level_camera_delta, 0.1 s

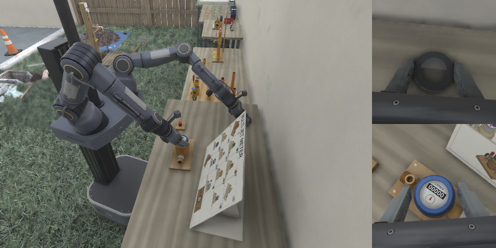R -27 719 719, 52 78 34, 55 0 -84, 68. L 339 804 972, 68 73 -8, -12 0 -99, 58. Base. Camera 1673, -1 66 76, 100 1 0

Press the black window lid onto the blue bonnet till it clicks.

R496487496500501500500 L491491494499502499488 B500500500
